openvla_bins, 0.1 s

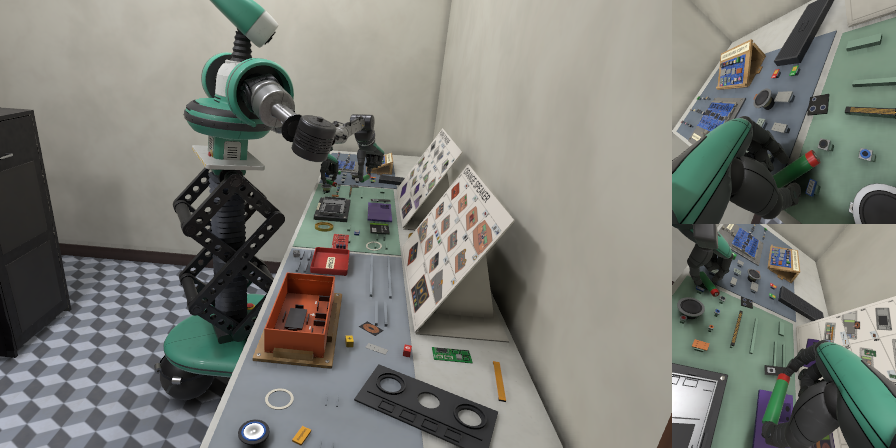R 101 -171 1571, -6 93 37, 42 -31 85, 40, tips 15 10 124, 15 85 125, 6 45 63, -10 43 56, -22 42 51. L -29 -179 1868, -6 92 39, -73 23 -64, 15, tips 15 -25 124, 15 -67 125, 6 -44 75, -10 -40 66, -22 -39 60. Base. Camera 1347, 5 -93 -37

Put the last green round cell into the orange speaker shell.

128 128 128 128 128 128 65 128 128 128 128 128 128 128 128 128 128 128 128 128 128 128 128 128 128 128 128 128 27 128 126 128 128 129 128 128 128 128 128 128 128 128 128 128 128 128 128
